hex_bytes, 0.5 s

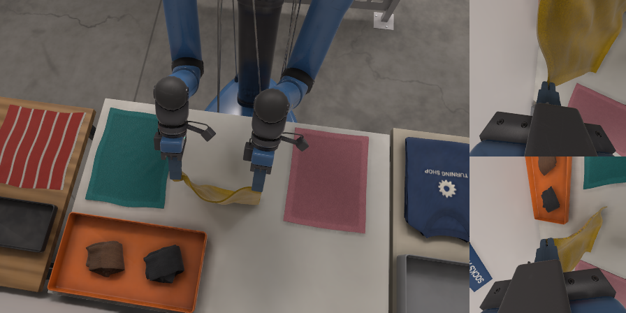R -165 857 240, -6 78 -62, 0 62 79, 3. L 47 855 207, -11 79 -61, 14 62 77, 2. Base. Camera 2039, -1 95 32, 100 1 0

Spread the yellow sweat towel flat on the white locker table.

7E842C88789B84292BFFF75944F87989B7C97B6FFF800800800
